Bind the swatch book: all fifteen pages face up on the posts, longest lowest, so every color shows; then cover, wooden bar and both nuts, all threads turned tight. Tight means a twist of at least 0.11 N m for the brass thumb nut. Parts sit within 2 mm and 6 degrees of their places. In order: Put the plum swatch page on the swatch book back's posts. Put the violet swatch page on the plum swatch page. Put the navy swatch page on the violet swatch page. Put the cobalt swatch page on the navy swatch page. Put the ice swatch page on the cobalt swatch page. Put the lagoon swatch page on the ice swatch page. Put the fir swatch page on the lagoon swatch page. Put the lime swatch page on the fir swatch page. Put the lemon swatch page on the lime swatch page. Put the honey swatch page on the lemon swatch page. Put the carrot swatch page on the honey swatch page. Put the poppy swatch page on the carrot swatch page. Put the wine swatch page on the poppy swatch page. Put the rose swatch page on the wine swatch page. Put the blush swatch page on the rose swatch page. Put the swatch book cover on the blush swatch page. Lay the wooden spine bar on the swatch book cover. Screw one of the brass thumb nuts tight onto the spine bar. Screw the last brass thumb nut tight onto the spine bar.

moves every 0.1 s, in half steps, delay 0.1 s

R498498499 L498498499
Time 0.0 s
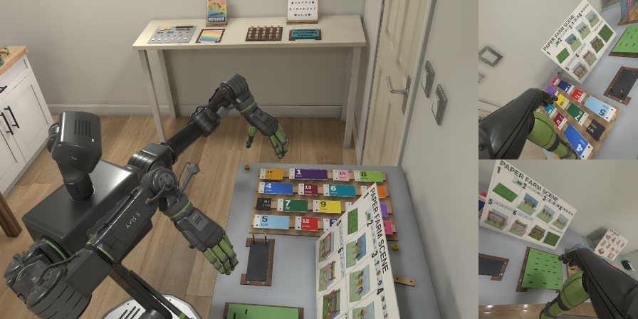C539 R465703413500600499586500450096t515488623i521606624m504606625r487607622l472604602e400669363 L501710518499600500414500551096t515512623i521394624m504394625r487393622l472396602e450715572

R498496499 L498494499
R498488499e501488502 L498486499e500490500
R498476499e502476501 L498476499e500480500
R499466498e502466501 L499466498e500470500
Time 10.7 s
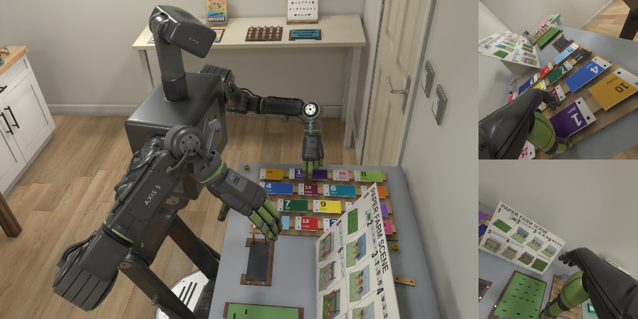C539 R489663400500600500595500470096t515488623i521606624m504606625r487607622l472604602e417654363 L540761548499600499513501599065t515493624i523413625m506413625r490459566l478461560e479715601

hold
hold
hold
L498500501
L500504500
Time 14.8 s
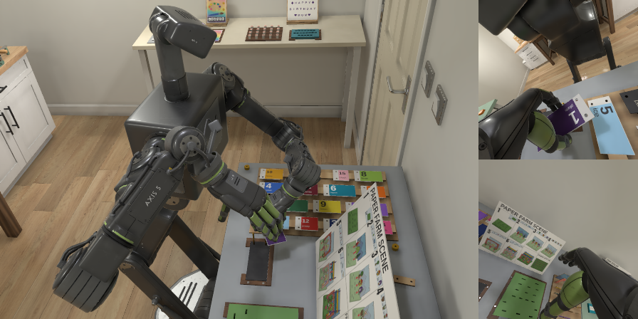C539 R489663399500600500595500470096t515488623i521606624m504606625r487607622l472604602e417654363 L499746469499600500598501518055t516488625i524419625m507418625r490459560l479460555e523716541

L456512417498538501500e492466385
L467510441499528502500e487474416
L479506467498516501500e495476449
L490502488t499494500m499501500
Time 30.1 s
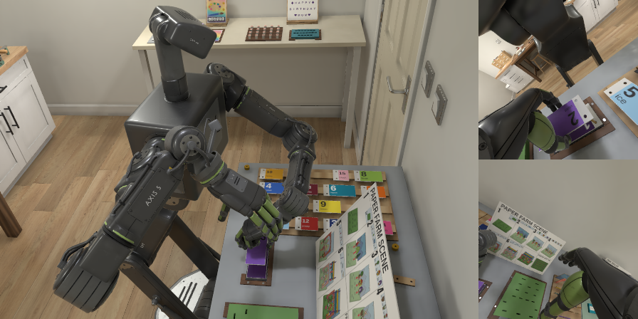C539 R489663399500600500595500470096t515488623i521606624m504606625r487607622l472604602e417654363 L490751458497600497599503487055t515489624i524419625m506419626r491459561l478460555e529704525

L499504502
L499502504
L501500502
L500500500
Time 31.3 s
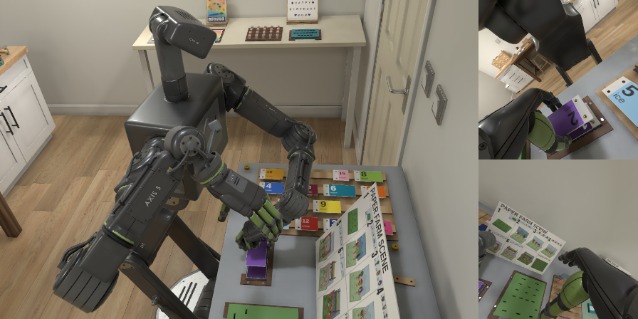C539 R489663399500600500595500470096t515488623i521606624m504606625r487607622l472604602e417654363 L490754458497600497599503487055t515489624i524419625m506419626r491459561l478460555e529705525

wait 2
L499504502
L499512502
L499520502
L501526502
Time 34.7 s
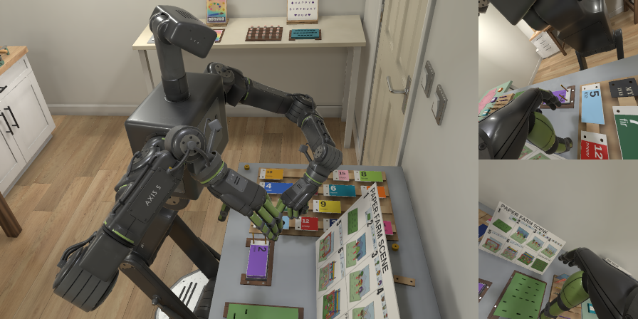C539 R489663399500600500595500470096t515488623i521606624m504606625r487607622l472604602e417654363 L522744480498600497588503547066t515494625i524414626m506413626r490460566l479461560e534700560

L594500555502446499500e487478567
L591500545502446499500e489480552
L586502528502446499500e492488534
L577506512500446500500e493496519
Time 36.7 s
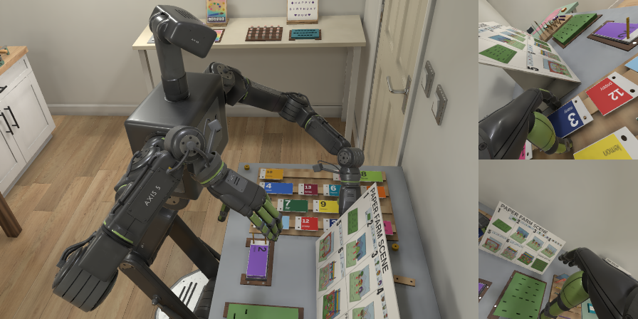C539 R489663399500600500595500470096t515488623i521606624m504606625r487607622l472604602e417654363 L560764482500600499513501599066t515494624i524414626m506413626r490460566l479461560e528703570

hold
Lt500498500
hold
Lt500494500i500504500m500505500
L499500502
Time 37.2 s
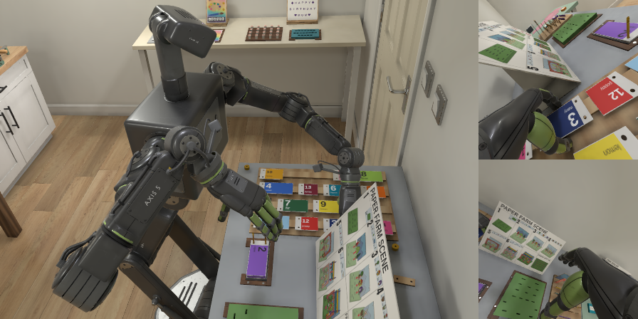C539 R489663399500600500595500470096t515488623i521606624m504606625r487607622l472604602e417654363 L560764482500600499513501599066t515494624i524414626m506413626r490460566l479461560e528703570

L499498502i500505500m500505500
Lt500495500i500504500m500501499
Lt500495500m500500499
Lt500497500i500501500m500502499
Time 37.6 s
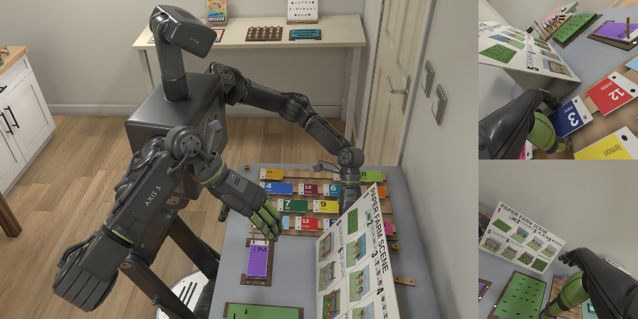C539 R489663399500600500595500470096t515488623i521606624m504606625r487607622l472604602e417654363 L560764482500600499513501599059t515491624i524418626m506415626r490460566l479461560e528703570

Lt500495500i500502500m500504500r500499498l500500498
Lr500500497
Lt500495500i500503500m500503500l500500497
Lt500494500r500500497
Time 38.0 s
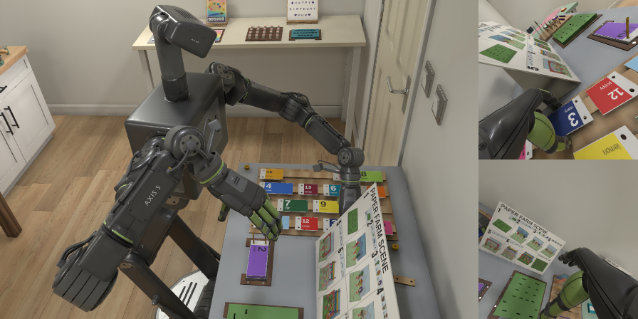C539 R489663399500600500595500470096t515488623i521606624m504606625r487607622l472604602e417654363 L560764483500600499513501599056t515489624i524419626m506418625r490460564l479461558e528703570

Li499503500l501500498
Lr500499498l500499498
L498498501t501494500r500499498
L498490501m500502500
L497480503
L494462514499504498500
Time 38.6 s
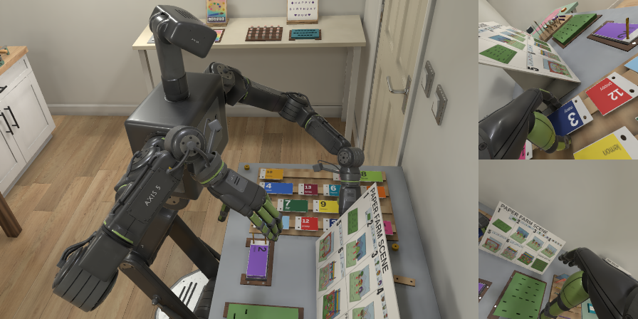C539 R489663399500600500595500470096t515488623i521606624m504606625r487607622l472604602e417654363 L560764482500600499513501599055t515489625i523419626m506418625r490459560l478460555e528703570

L490450522500508500500
L493462517
L497484505498502501500
hold
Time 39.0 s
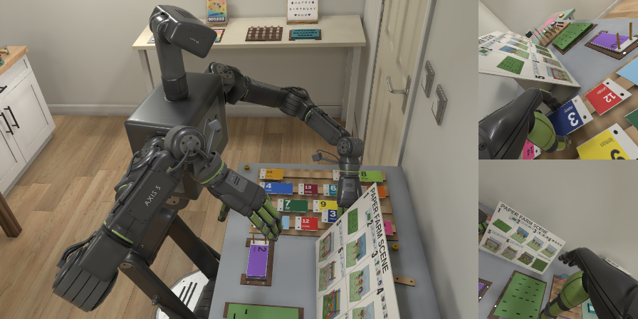C539 R489663399500600500595500470096t515488623i521606624m504606625r487607622l472604602e417654363 L559756485500600499517501599055t515489625i523419626m506418625r490459560l478460555e529700574

hold
L499500502
hold
L490482514500508500500
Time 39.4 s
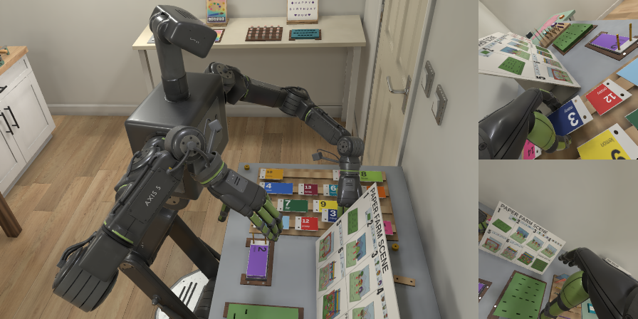C539 R489663399500600500595500470096t515488623i521606624m504606625r487607622l472604602e417654363 L559756485500600498517502599055t515489625i523419626m506418625r490459560l478460555e529700574

L473454533500522500500
L454444541500536500500e502470533
L439458533502546499500e503476522
L429474513502552499500e507488502
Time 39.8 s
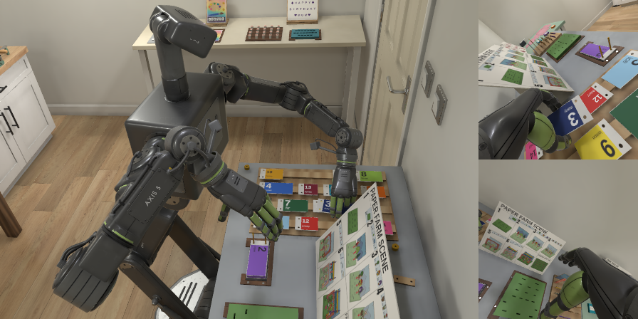C539 R489663399500600500595500470096t515488623i521606624m504606625r487607622l472604602e417654363 L554748490500600498531502595055t515489625i523419626m506418625r490459560l478460555e528696579

L422486491501554502500
L419494466501554502500
L415496449500554500500
L411496435500552500500
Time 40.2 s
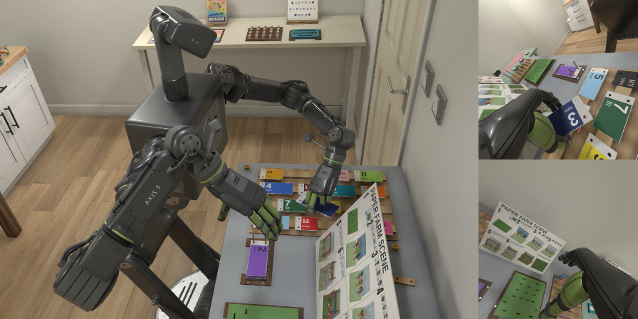C539 R489663399500600500595500470096t515488623i521606624m504606625r487607622l472604602e417655363 L537745489499600498565502576055t515489625i523419626m506418625r490459560l478460555e531696576

L411496427502552501500t499495499i500503499
L409496421502552501500
L408498419500552500500
L408502424498552501500
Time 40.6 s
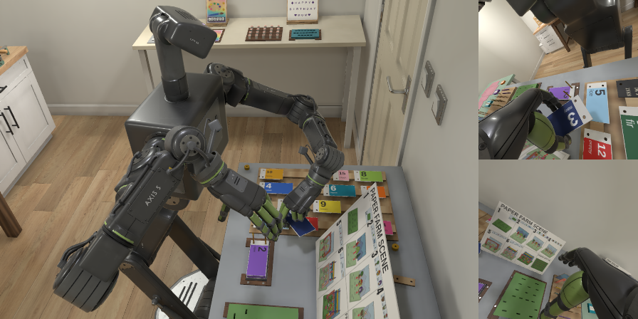C539 R489663399500600500595500470096t515488623i521606624m504606625r487607622l472604602e417655363 L521744476499600500588501548055t515489624i523419625m506418625r490459560l478460555e535700555

L410504431500552500500e490502380
L415510442500550500500e483498390
L424516456500544500500
L441518472498534501500t501495500i500503500
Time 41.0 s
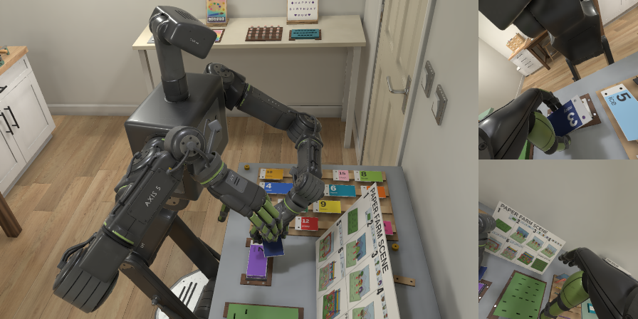C539 R489663399500600500595500470096t515488623i521606624m504606625r487607622l472604602e417654363 L499746458499600500600501506055t514489624i524419625m506418625r490459560l478460555e533701529

L461514489498522501500
L480508498500512500500
L492502500
hold
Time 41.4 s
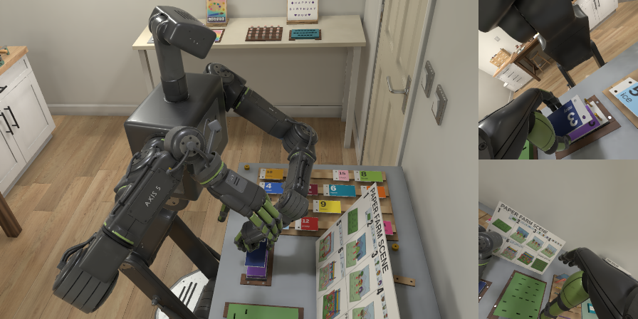C539 R489663399500600500595500470096t515488623i521606624m504606625r487607622l472604602e417654363 L489749453498600501599502487055t515489624i524419625m506418625r490459560l478460555e529702519

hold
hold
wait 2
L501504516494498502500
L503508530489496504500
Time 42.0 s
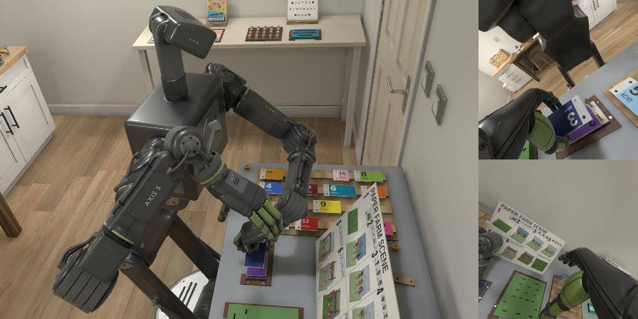C539 R489663399500600500595500470096t515488623i521606624m504606625r487607622l472604602e417654363 L489749453498600501599502487055t515489624i524419625m506418625r490459560l478460555e529702519

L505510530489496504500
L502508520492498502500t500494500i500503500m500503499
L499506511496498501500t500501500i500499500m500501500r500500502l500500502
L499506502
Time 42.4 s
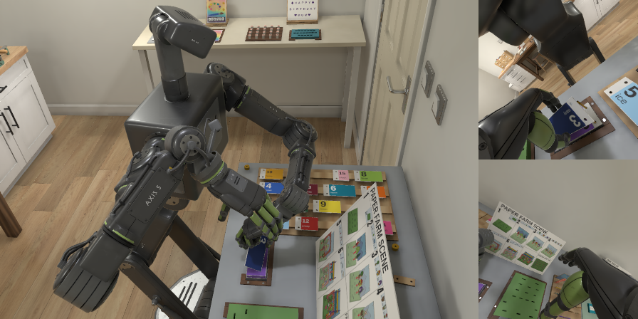C539 R489663400500600500595500470096t515488623i521606624m504606625r487607622l472604602e417654363 L490752458496600493599503489048t515484624i524422625m506421625r490459560l478460555e530705528

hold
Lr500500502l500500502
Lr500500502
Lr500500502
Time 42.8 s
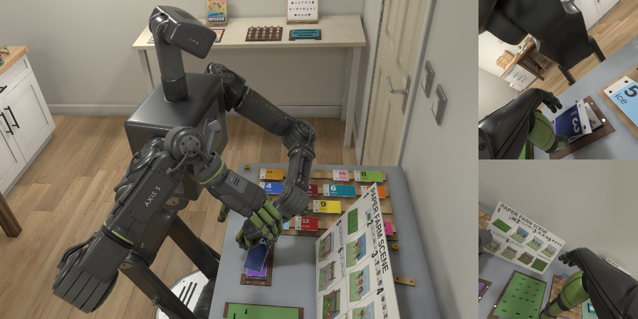C539 R489663399500600500595500470096t515488623i521606624m504606625r487607622l472604602e417654363 L490753458496600493599503490050t515486624i524421625m506421625r490459562l478460557e530706528

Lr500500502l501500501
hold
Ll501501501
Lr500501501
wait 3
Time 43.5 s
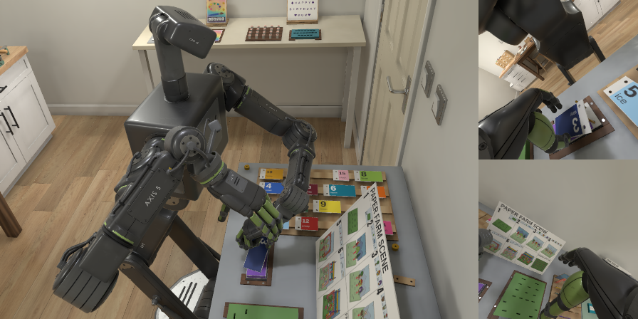C539 R489663399500600500595500470096t515488623i521606624m504606625r487607622l472604602e417654363 L490753458496600493599503490050t515486624i524421625m506421625r490460566l479461559e530706528

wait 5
L498500501511506496500t500509500i500491500m500491500
L497500497521512494500
L496500493525516492500
L496500495527516492500
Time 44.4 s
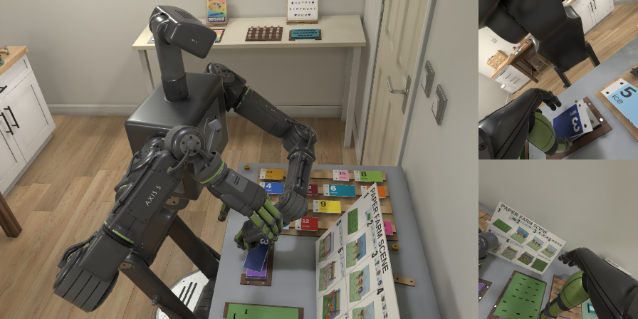C539 R489663399500600500595500470096t515488623i521606624m504606625r487607622l472604602e417654363 L490753458499600503599502484065t515493624i524413625m506413625r490460566l479461559e529704523

L497500497527516492500
L497500497525516492500
L497502497527516492500
L495502497527516492500
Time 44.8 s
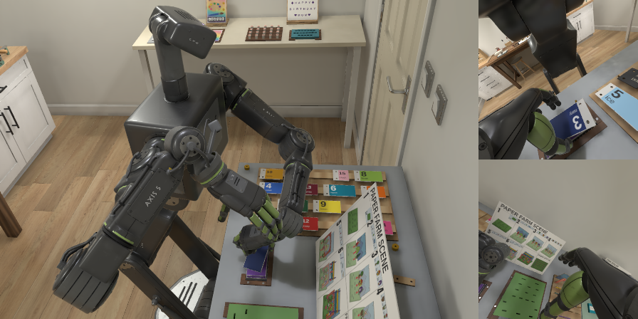C539 R489663399500600500595500470096t515488623i521606624m504606625r487607622l472604602e417654363 L490753457506597523596500472068t515495624i524412625m506412625r490460566l479461559e525700509

L495502497525514492500
L495500497522514491500
L498500499515510493500
hold
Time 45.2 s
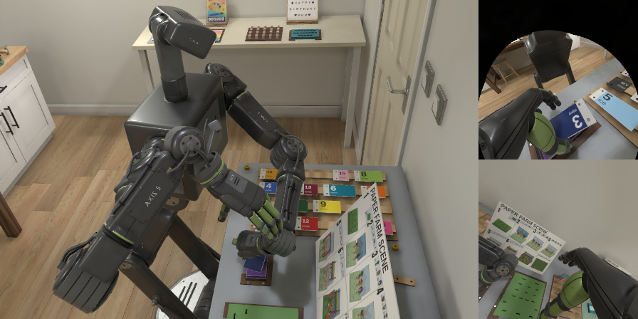C539 R489663399500600500595500470096t515488623i521606624m504606625r487607622l472604602e417654363 L489754457515591539592501462068t515495624i524412625m506412625r490460566l479461559e518698498

L499498504500500500500
hold
L499498502
hold
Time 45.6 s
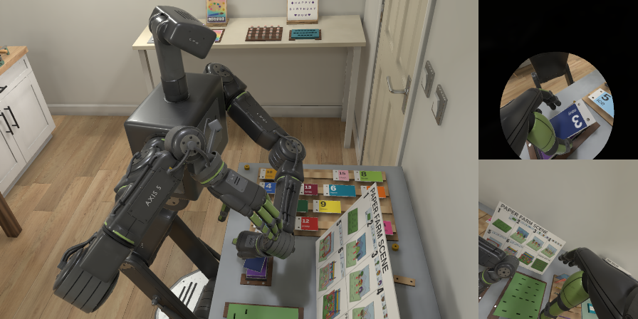C539 R489663399500600500595500470096t515488623i521606624m504606625r487607622l472604602e417654363 L490754457516590540592501461068t515495624i524412625m506412625r490460566l479461559e517698496

hold
hold
hold
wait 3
L502506506
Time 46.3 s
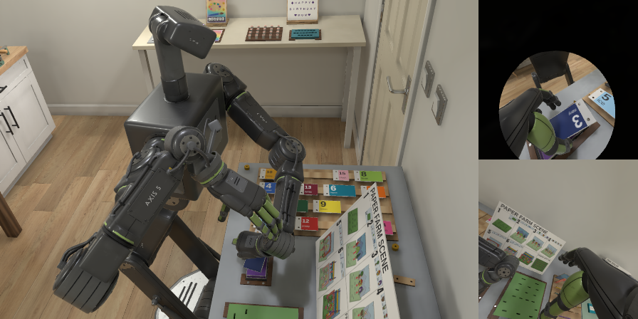C539 R489663399500600500595500470096t515488623i521606624m504606625r487607622l472604602e417654363 L490754457516590540592501461068t515495624i524412625m506412625r490460566l479461559e517698496

L502514508498502499500
L503516510
L501512510
L500508506
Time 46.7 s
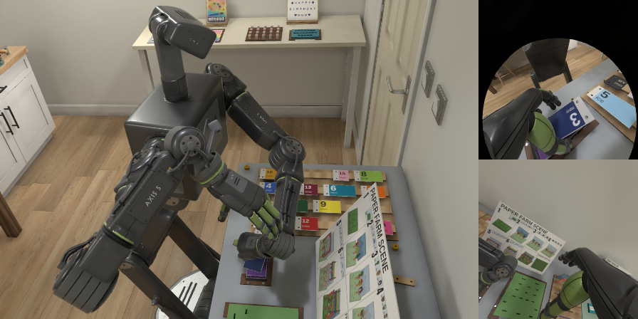C539 R489663399500600500595500470096t515488623i521606624m504606625r487607622l472604602e417654363 L490757458517591539592500460068t515495624i524412625m506412625r490460566l479461559e517699497

L501504504
hold
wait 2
Lt500493500i500506500m500505500
hold
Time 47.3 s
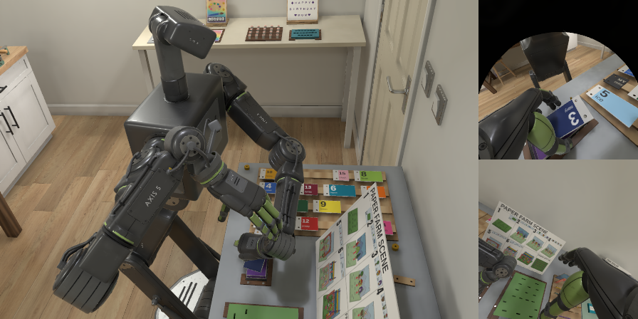C539 R489663399500600500595500470096t515488623i521606624m504606625r487607622l472604602e417654363 L491758458517591539592500461068t515495624i524412625m506412625r490460566l479461559e517699498

Lt500493500i500506500m500505500
Lt500496500i500504500m500505500
Lt500496500i500502500m500502499r500500499
Lt500495500i500502500r500500497l500500498
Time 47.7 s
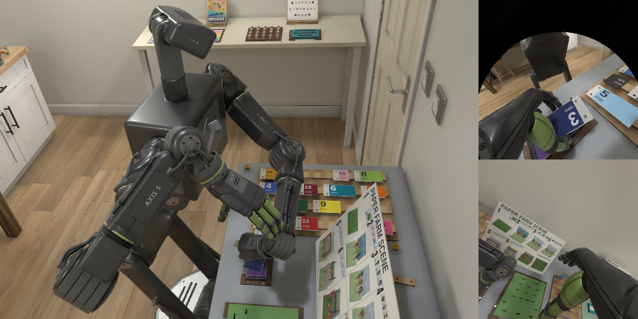C539 R489663399500600500595500470096t515488623i521606624m504606625r487607622l472604602e417654363 L491758458517591539592500461056t515489624i524418625m506418625r490460566l479461559e517699498

Lt500494500i500503500m500501500
Lr500500497l500500497
Lm500502500r500500497
Ll500499498
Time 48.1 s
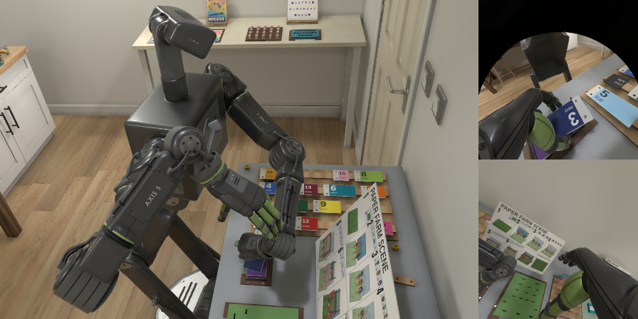C539 R489663399500600500595500470096t515488623i521606624m504606625r487607622l472604602e417654363 L491758458517591539592500461055t515488624i524418625m506417625r490460563l479461557e517699498

hold
L499496502r500499499l500499499
L499494502
L499490502
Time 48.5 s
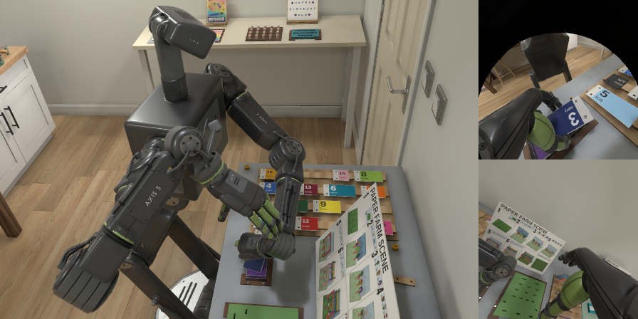C539 R489663399500600500595500470096t515488623i521606624m504606625r487607622l472604602e417654363 L491758458517591539592500460055t515488624i524418625m506418625r490459560l478459555e517699498

L499486502
L499486502498498501500
L498490501494496502500
L497490497487490504500
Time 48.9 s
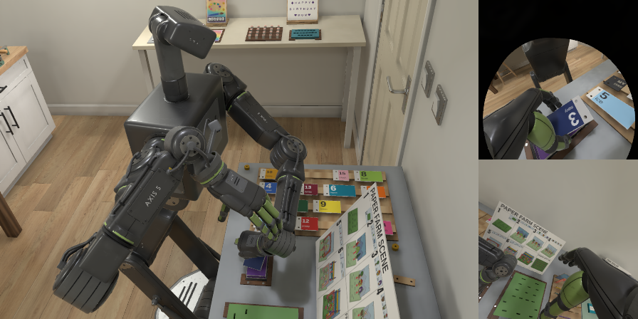C539 R489663399500600500595500470096t515488623i521606624m504606625r487607622l472604602e417654363 L491755458516591538592500461055t515488624i524418625m506418625r490459560l478459555e518699498

L498486494477484507500e529498533
L500484494471482509500
L500482494469480509500
L498482494469480509500
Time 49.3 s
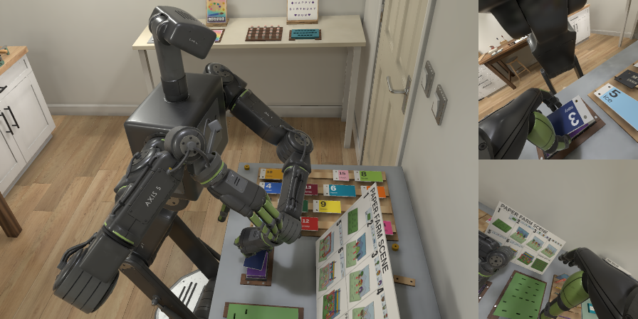C539 R489663399500600500595500470096t515488623i521606624m504606625r487607622l472604602e417654363 L490753456507597523596499472055t515488624i524418625m506418625r490459560l478459555e523699505

L498484494469480509500
L499486496473484508500
L499490498483488505500
L500494500490494503500t502495500r500499499
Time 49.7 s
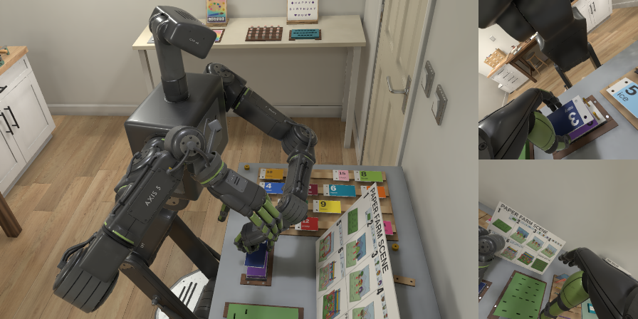C539 R489663399500600500595500470096t515488623i521606624m504606625r487607622l472604602e417654363 L490750454499600503599501486055t515488624i524418625m506418625r490459560l478459555e528702517

hold
L499498502
hold
hold
hold
